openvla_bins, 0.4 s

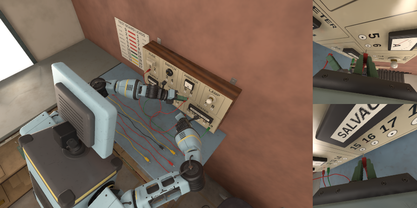R 187 85 1175, 17 -22 96, 64 76 6, 12. L 169 -28 1047, 93 18 32, 36 -23 -91, 12. Base. Camera 1099, 0 -59 -81

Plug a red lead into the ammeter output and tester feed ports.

132 123 130 126 126 128 0 133 124 129 126 128 131 0 128 128 128
